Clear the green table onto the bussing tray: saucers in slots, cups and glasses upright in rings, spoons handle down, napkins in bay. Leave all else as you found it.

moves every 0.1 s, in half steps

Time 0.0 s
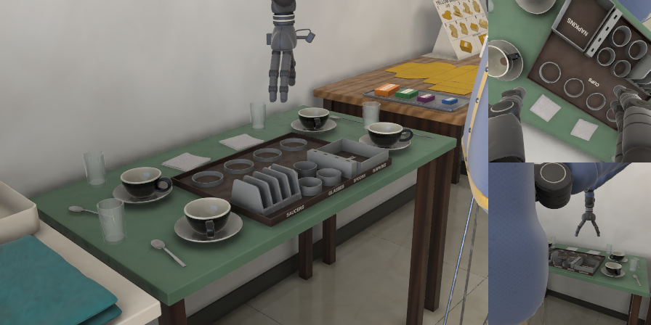C521 R528599648500600500471500404152t500408677i515590678m485590678e623462667

R501496497
R501498497
hold
Re497502503
Re495498506
Re494496506
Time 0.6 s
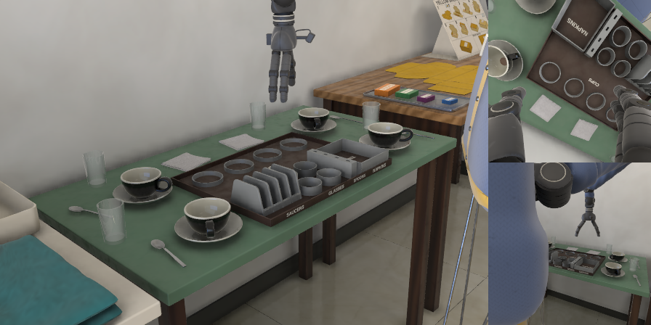C521 R528599648500600500471500404152t500408677i515590678m485590678e623461668

Re494496506
Re492496507
R501498497e492494507
Re490490507
Re488490508
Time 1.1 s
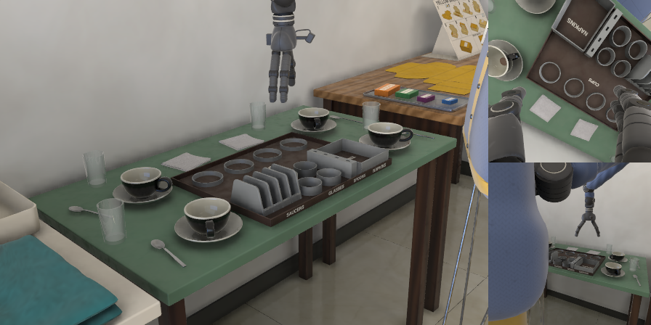C521 R528600648500600500471500404152t500408677i515590678m485590678e620458669

R501498497e488488508
Re488488508
Re486486509
Re486484509
Re483484507
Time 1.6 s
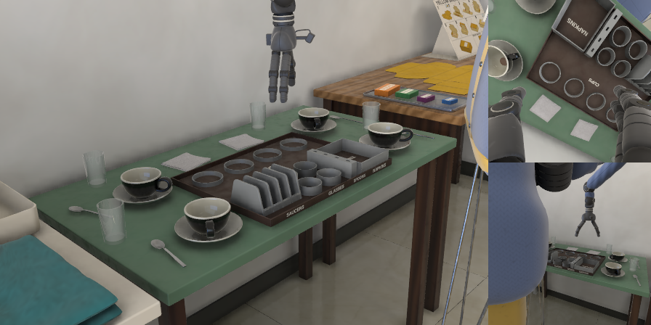C521 R528600648500600500471500404152t500408677i515590678m485590678e616452670

Re483484507
Re483484507
Re483486507
R501498497e483486507
Re483486507
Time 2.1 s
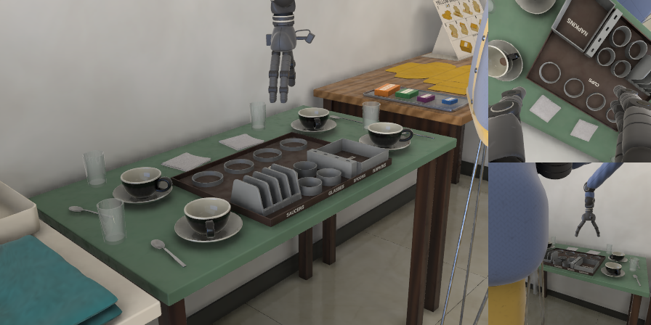C521 R528600647500600499471500404152t500408677i515590678m485590678e611447671

Re483486507
R501496497e483486505
Re483486505
Re483486505
Re483486505
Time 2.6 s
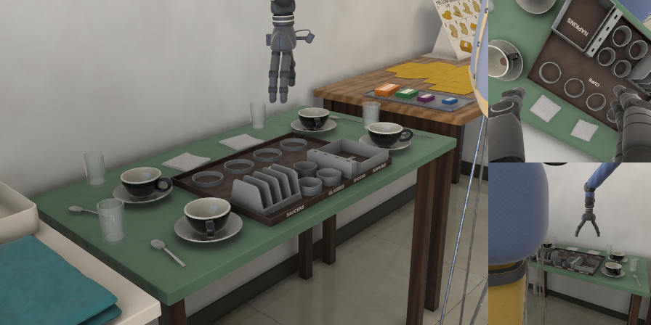C521 R528600647500600499471500404152t500408677i515590678m485590678e606441672

Re483488505
Re483488505
Re480486504
Re480486504
Re480486504
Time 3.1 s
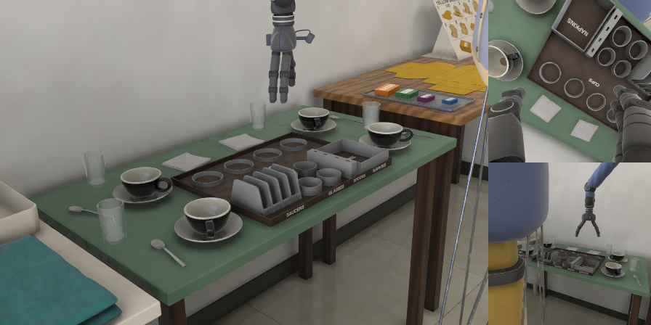C521 R528600647500600499471499404152t500408677i515590678m485590678e601436673

Re480486502
Re482488501
Re484490503
Re484490503
Re486492502
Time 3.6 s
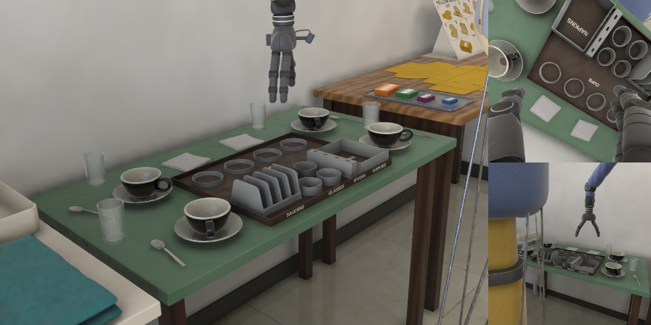C521 R528600647500600499471499404152t500408677i515590678m485590678e596431673

Re488496502
Re490498501
Re492496500
Re494498502
R501494497
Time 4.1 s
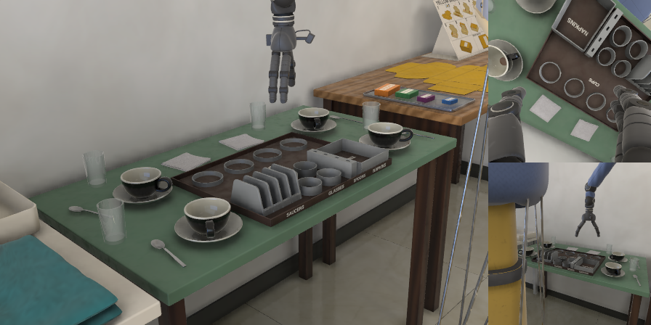C521 R528600647500600499471499404152t500408677i515590678m485590678e593429673

Re496502501
hold
hold
hold
hold
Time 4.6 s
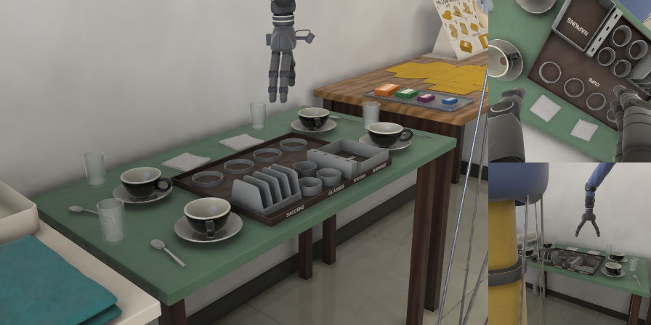C521 R528600647500600499471499404152t500408677i515590678m485590678e593428673

B501501500
B506504500
R501496497 B515511500
B525518500
B533523500
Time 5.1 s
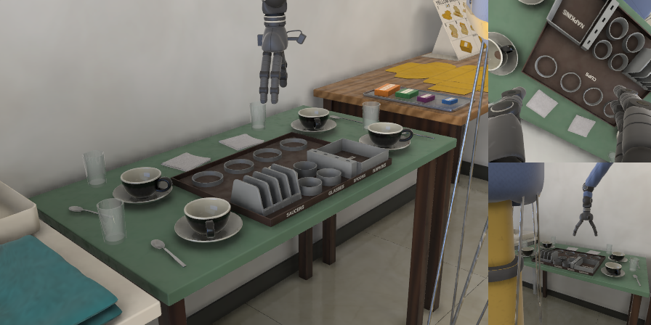C521 R519599645499600499471499404152t500408677i515590678m485590678e585428670

B539527500
B542530500
B542530500
B540528501
B535525501
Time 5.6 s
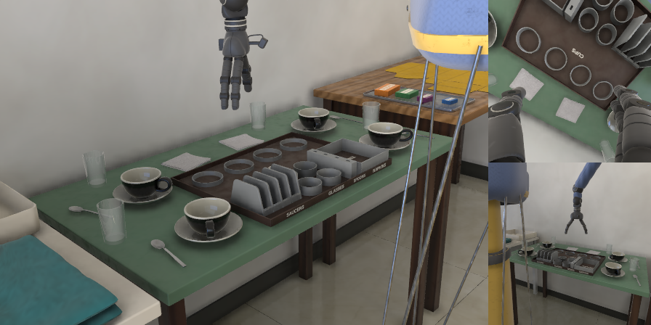C521 R492600636500600499471499404152t500408677i515590678m485590678e560428662

B527519500
B517512500
B507506501
hold
hold
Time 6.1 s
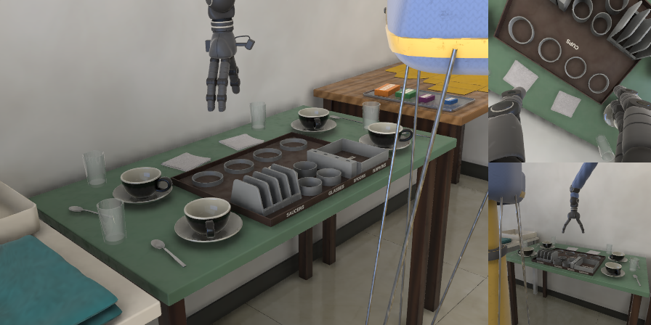C521 R486599633500600499471499404152t500408677i515590678m485590678e552428659

hold
hold
hold
hold
hold
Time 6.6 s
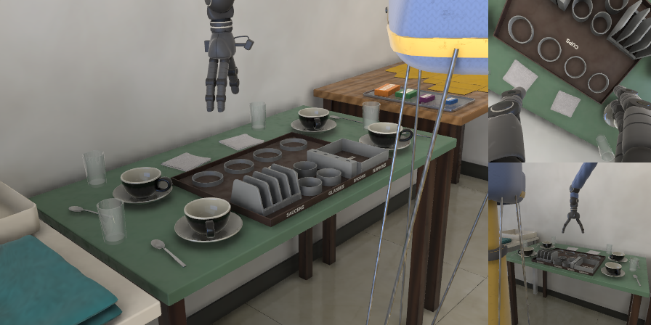C521 R485600633500600499471499404152t500408677i515590678m485590678e550428659

hold
hold
R522500510t500504500i500496500m500496500e502496499
R545502524t500512500i500488500m500488500e515484502
R571504539e548490514
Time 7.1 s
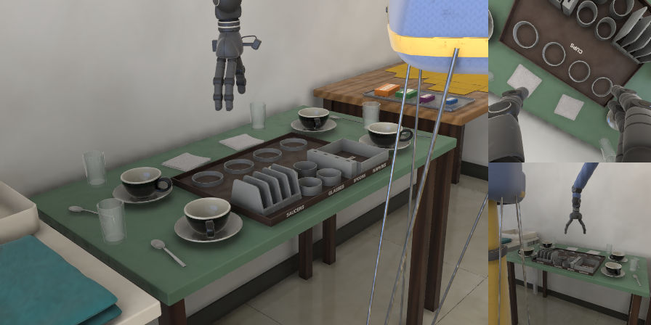C521 R492600637500600499471499404143t500416677i515582679m485582679e553426659

R593508551t500510499i500490499m500490499
R605510555t500508499i500490499m500490499
R606510557t500507500i500489500m500489500
R604512558t500506500i500488500m500488500
R603512556t500506500i500487500m500487500
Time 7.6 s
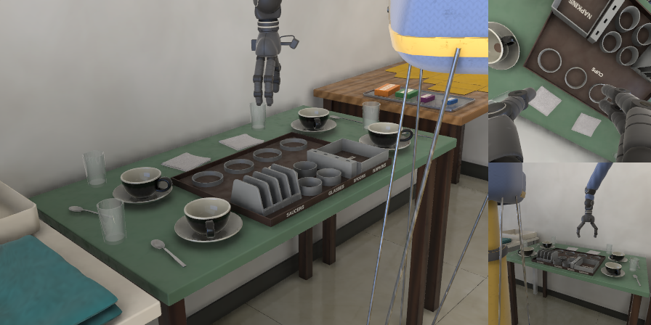C521 R520604653499600499471499404115t500428677i515566678m485566678e580428666

R600510553t500507500i500488500m500488500
R596510552t500508500i500488500m500488500e586512507
R596510554t500508500i500495500m500495500e556494499
R601510557t500509500i500495500m500495500e551484497
R604510558t500509500e547488496
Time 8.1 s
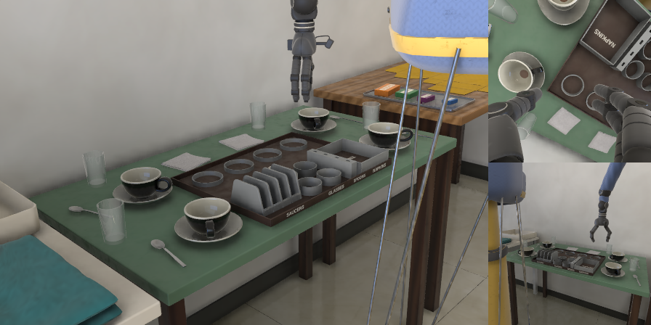C521 R546608668499600499471499404091t500440677i515553678m485553678e603428668

R604512558t500499500i500498500m500498500e534488496
R604514558t500506500i500492500m500492500e526490496
R604512558t500503500i500499500m500499500e522496497
R604514558t500505500e518498499
R604514558t500503500i500503500m500503500e515504500
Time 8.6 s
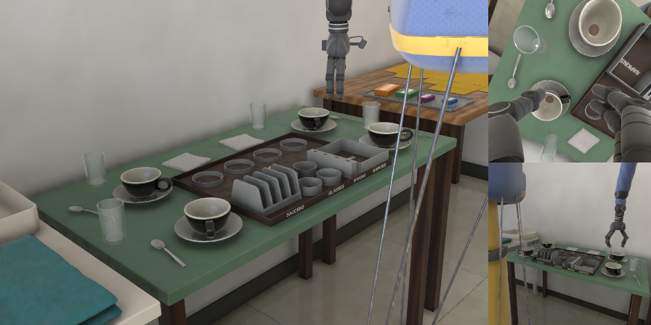C521 R574612685499600499471499404082t500445677i515550678m485550678e611423666

R603516556
R603516556
R601520555
R596522552502500499500
R576522542
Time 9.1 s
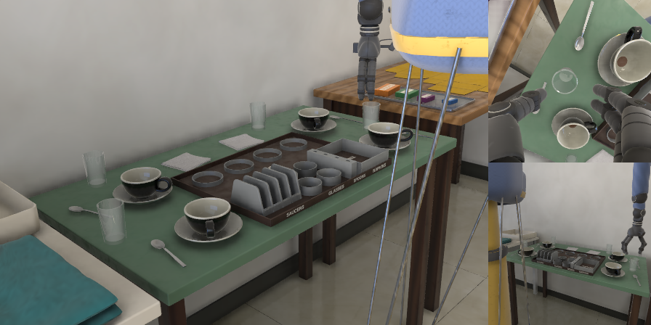C521 R601619701500600499471499404081t500447677i515551678m485551678e616426666

R552520526
R526512511
R509502501
hold
hold
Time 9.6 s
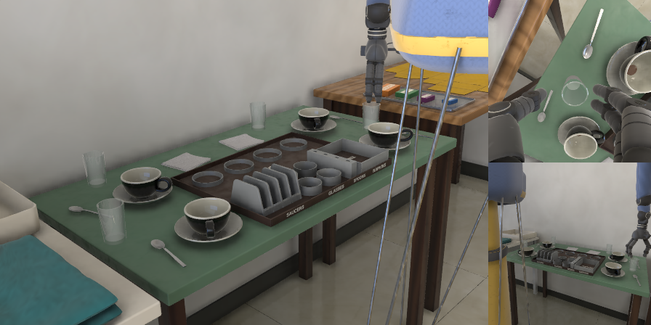C521 R606621703500600500471500404081t500447677i515551678m485551678e618429667

hold
hold
R501496497
R501494496
hold
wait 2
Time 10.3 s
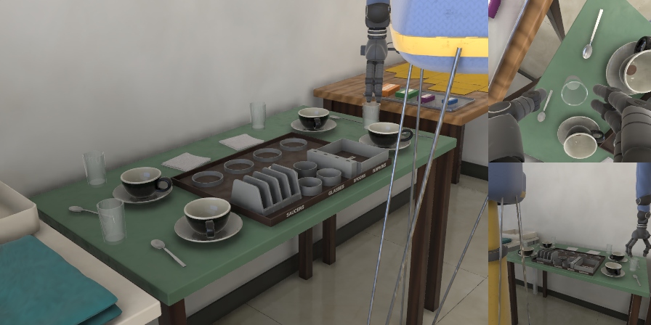C521 R606621703500600500471500404081t500447677i515551678m485551678e618429667

R491506490i500499500m500499500
R483520484502500499500t500506500i500496500m500496500e506534506
R485532486t500503500i500497500m500497500
R496540493t500506500i500495500m500495500
R499538498t500512498i500490499m500490499
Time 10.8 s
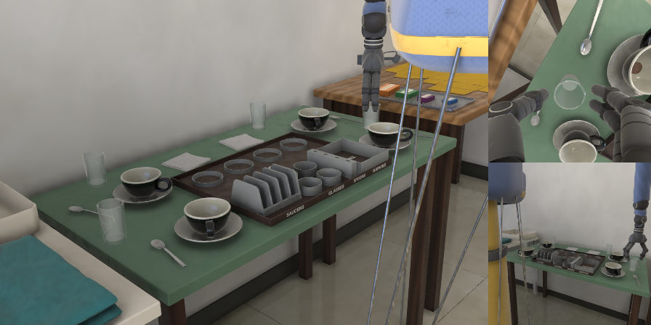C521 R603630701500600500471500404073t500452677i515547678m485547678e620436668

R501532497t500500499i500499500m500499500
R501516496t500497500i500502500m500502500
hold
hold
hold
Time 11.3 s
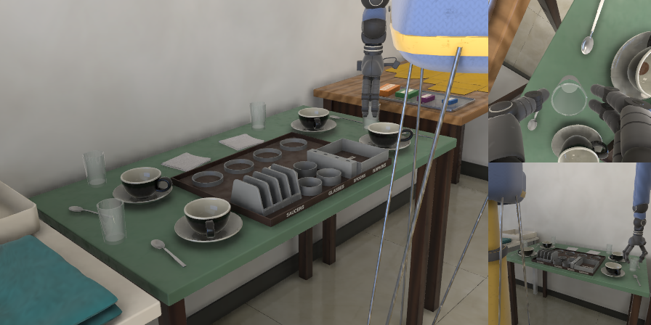C521 R603633701500600500471500404073t500452676i515547678m485547678e622441668

Rt500504500i500496500m500496500
Rt500512500i500488500m500488500
Rt500512500
Rt500512500i500488500m500488500
Rt500503500i500498500m500498500
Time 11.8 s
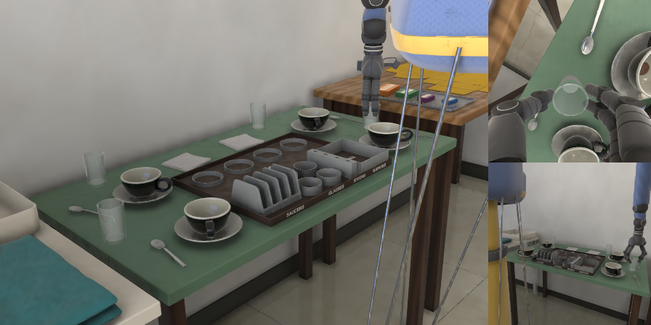C521 R603633701500600500471501404050t500463677i515536678m485536678e622441668

R501496497t500503499i500498499m500498499
Rt500507498i500496499m500496499
Rt500510497i500493498m500493498
Rt500509498i500493499m500493499
Rt500509498i500492499m500492499
Re518516499
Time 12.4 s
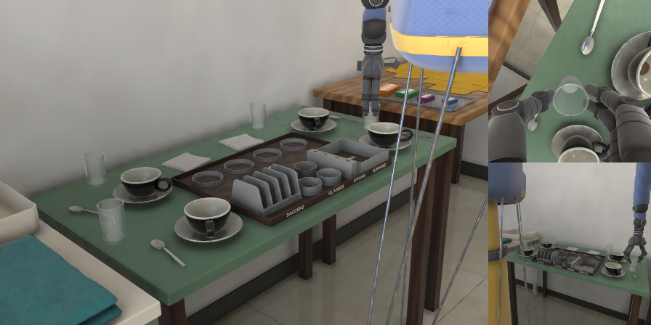C521 R603633701500600500471501404048t500465676i515535678m485535678e622441668

Re529520497
hold
Re527524498
hold
Re520520498
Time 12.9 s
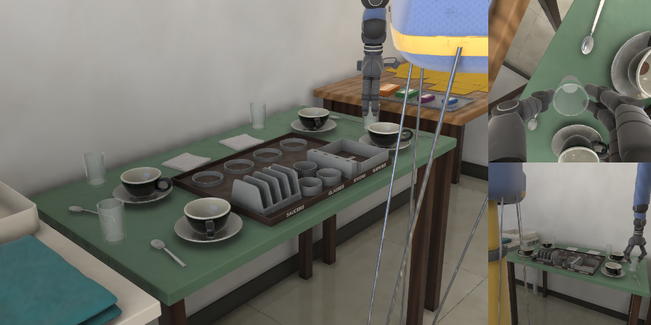C521 R603633701500600501471501404048t500464676i515535678m485535678e627442668

hold
R501496497e522520497
Re524520497
hold
Re516522499
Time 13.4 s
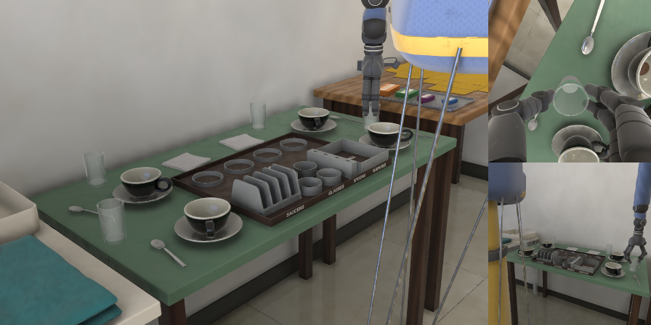C521 R603633701500600501471501404048t500464676i515535678m485535678e631444667

hold
hold
Re516518497
hold
hold
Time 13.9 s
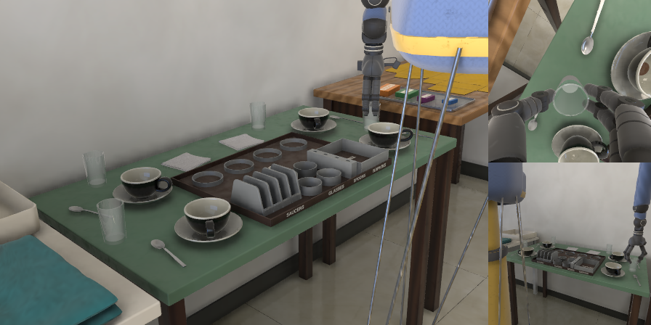C521 R603633701500600501471501404048t500464676i515535678m485535678e634445666

Re510518499
hold
R501490497e514514498
R501476497
R495458491
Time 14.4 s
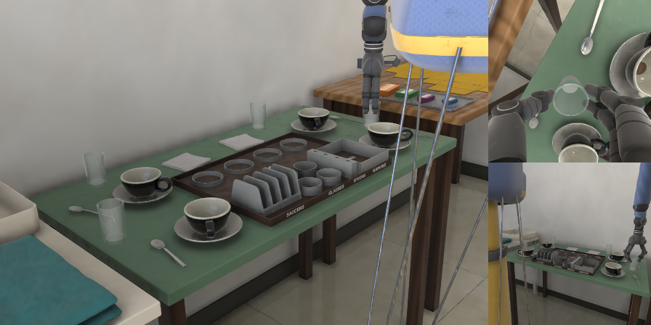C521 R603630701500600501471501404048t500464676i515535678m485535678e637444665

R490436474
R479426452
R467430428
R460442410
R455456401
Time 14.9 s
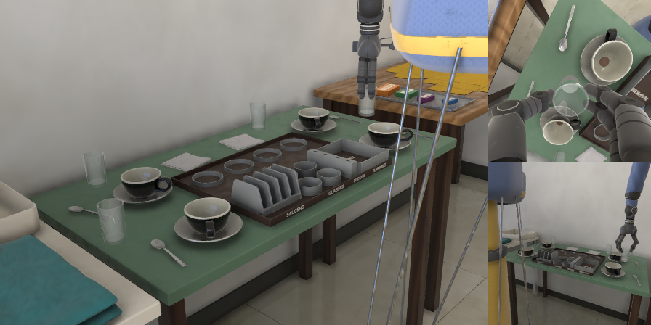C521 R595613684500600501471501404048t500464676i515535678m485535678e637428662

R452468398
R451476396
R450482394
R450486392
R450490392
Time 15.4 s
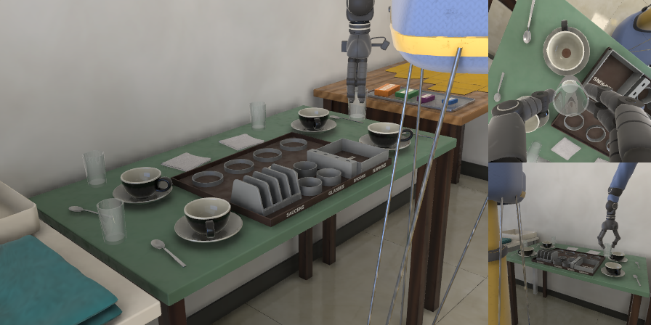C521 R581608656500600501471501404048t500464676i515535678m485535678e637427662

R448494393
R450498392
R450502394
R450506392
R450510392
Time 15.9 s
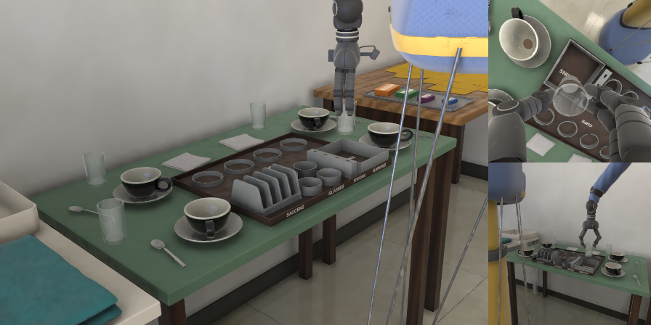C521 R567609627500600501471501404048t500464676i515535678m485535678e636445666

R450514394
R451520396497500499500
R453528402
R456542407
R463548419
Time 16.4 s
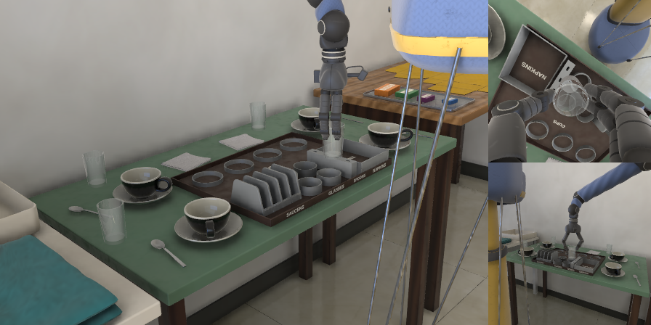C521 R554618601500600499471499404048t500464676i515535678m485535678e630483666

R477548446
R490536474
R498518488
hold
hold
hold
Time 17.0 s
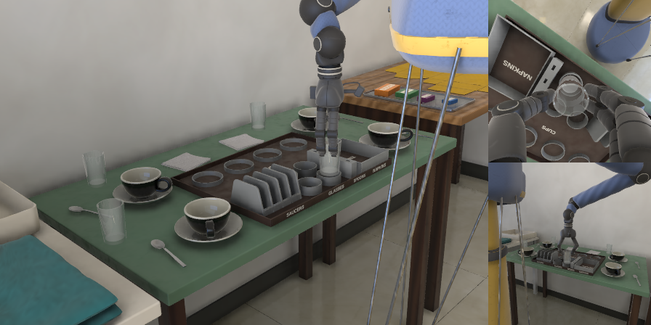C521 R552625596500600500471500404048t500464676i515535678m485535678e627499663

R497496499
R495498497
R495502497
R497504497
R501506496
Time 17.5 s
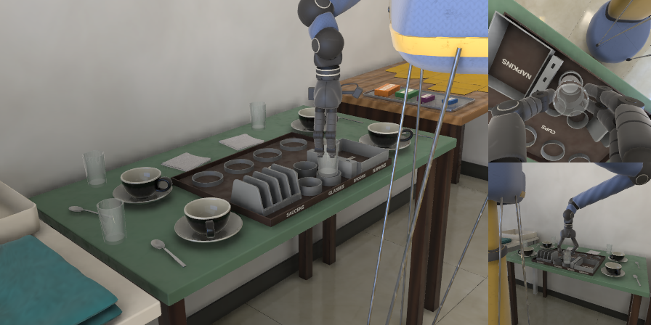C521 R550626596500600500471500404048t500464676i515535678m485535678e626500663

R501508496
R501508497
R501506497
R501506497
R501508497
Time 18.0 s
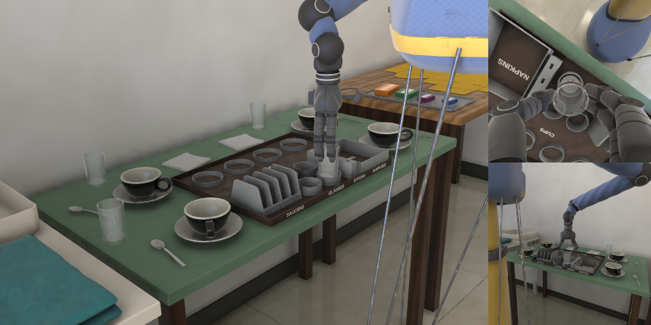C521 R550629596500600500471500404048t500464676i515535678m485535678e627502662

R501508497
R501508497
R501508497
R501506497
R501496497
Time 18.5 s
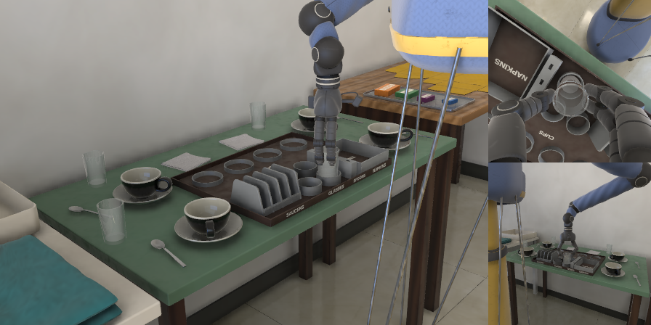C521 R550631596500600500471500404048t500464676i515535678m485535678e627503662

hold
hold
hold
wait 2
R501496496t500506499i500495499m500494499
R501494496t500502500i500498500m500498500
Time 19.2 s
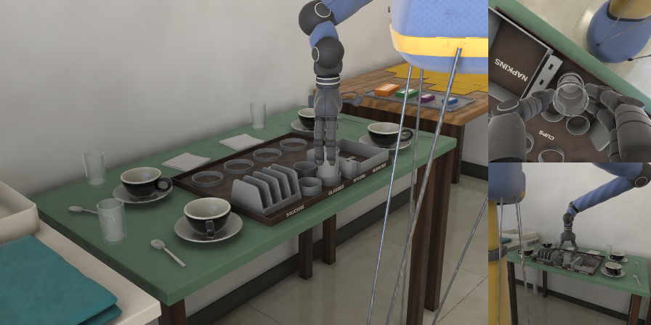C521 R550631596500600500471500404048t500464676i515535678m485535678e627503662

Rt500499500i500501500m500501500
R501490497t500498500i500502500m500502500
R501472497t500497500i500504500m500504500
R500454500t500496500i500505500m500505500
R494448514t500486500i500513500m500512500
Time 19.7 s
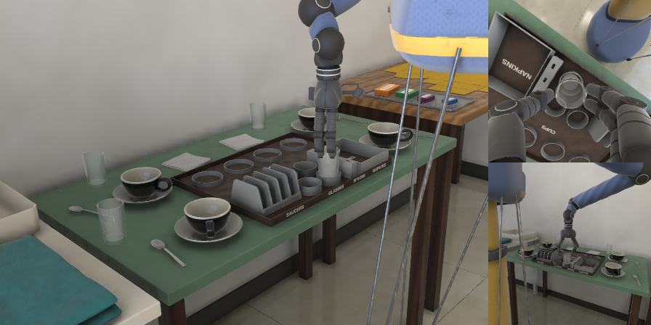C521 R550624596500600500471500404057t500460676i515539678m485540678e627500663

R487454533t500486500i500513500m500513500
R477464568t500490500
R469474595t500496500
R463480612
R462486614
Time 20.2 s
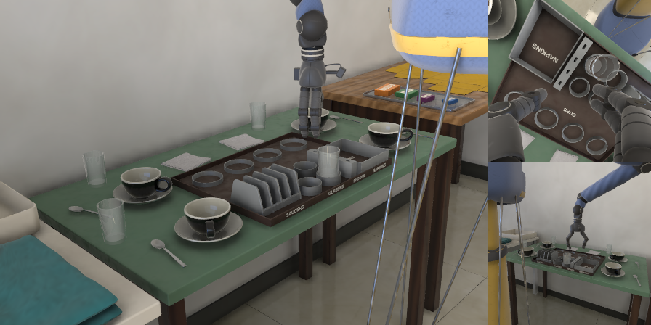C521 R543617620501600499471500404081t500448677i515551678m485551678e628486666

R460488615
R462488614
R462490614
R462492614
R462494614
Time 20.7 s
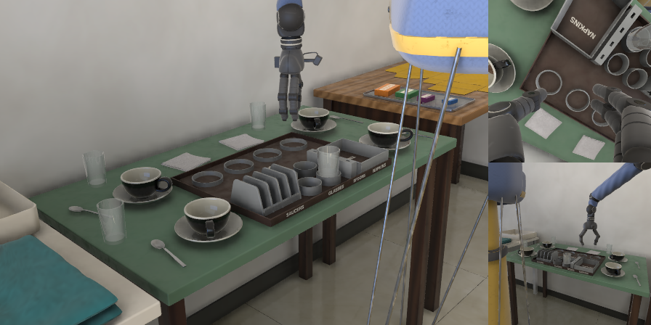C521 R532615652501600499472499404081t500447677i515551678m485551678e627481667

R462496614
R462498614
R462498614503502501500
R461498612
R462500614
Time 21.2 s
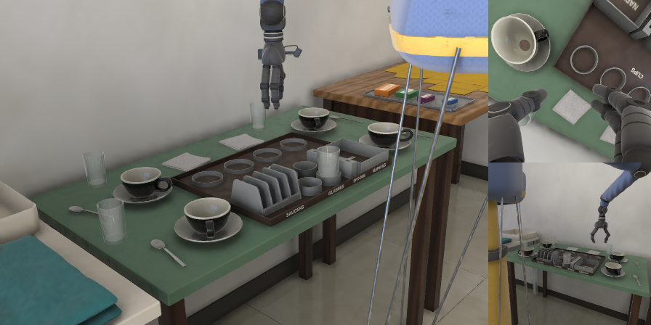C521 R521616685500600499471499404081t500447677i515551678m485551678e621489666

R463502612
R463506612
R463508610
R465512603
R472516578504500501500
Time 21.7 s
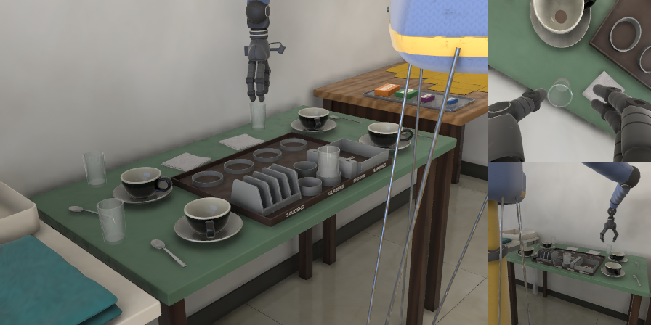C521 R511619715500600499471499404081t500447677i515551678m485551678e604502665

R482516550
R492508521
hold
R503496497
hold
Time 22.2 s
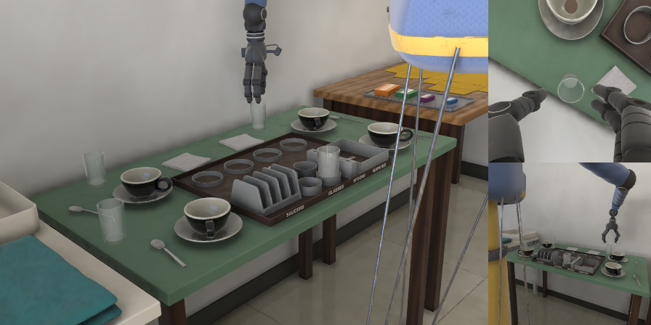C521 R509621720500600500471500404081t500447677i515551678m485551678e598505664

hold
hold
R499520496t500501500i500499500m500499500
R498542494t500505500i500496500m500496500
R500552492t500501500i500499500m500499500
